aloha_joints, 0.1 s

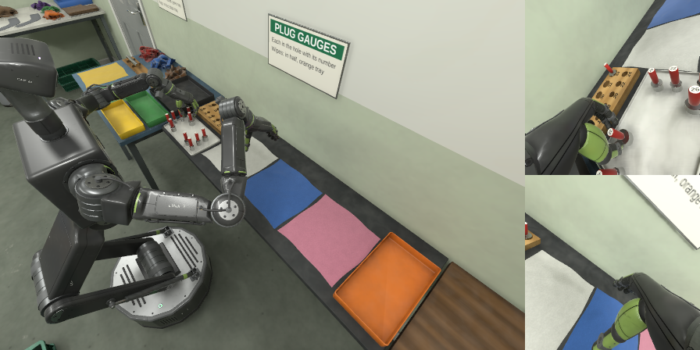R joints 70 40 -46 102 -129 97 -138, 555 -213 178, 0 0 -100, 100 0 0, 96, tips 15 -12 123, 21 106 124, 4 106 125, -13 107 122, -28 104 102. L joints 47 59 -39 107 69 -70 7, 501 273 67, 0 0 -100, -87 49 0, 27, tips 15 -26 124, 24 -68 125, 6 -68 125, -10 -40 66, -22 -39 60. Torso joints 336. Base. Camera 123 -766 794, 41 51 -75, 77 -64 -1
[0.812, 1.038, -0.687, 1.871, 1.202, -1.216, 0.114, 0.28, 0.015, -0.026, 0.124, 0.024, -0.068, 0.125, 0.006, -0.068, 0.125, -0.010, -0.040, 0.066, -0.022, -0.039, 0.060, 1.218, 0.703, -0.801, 1.776, -2.258, 1.689, -2.404, 1.00, 0.015, -0.012, 0.123, 0.021, 0.106, 0.124, 0.004, 0.106, 0.125, -0.013, 0.107, 0.122, -0.028, 0.104, 0.102, 0.336, 0.000, 0.000, 0.000]

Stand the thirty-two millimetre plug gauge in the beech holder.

[0.812, 1.038, -0.687, 1.871, 1.202, -1.217, 0.114, 0.20, 0.015, -0.030, 0.124, 0.024, -0.064, 0.125, 0.006, -0.064, 0.125, -0.010, -0.040, 0.066, -0.021, -0.039, 0.059, 1.218, 0.703, -0.801, 1.776, -2.258, 1.689, -2.404, 1.00, 0.015, -0.012, 0.123, 0.021, 0.106, 0.124, 0.004, 0.106, 0.125, -0.013, 0.107, 0.122, -0.028, 0.104, 0.102, 0.336, 0.000, 0.000, 0.000]
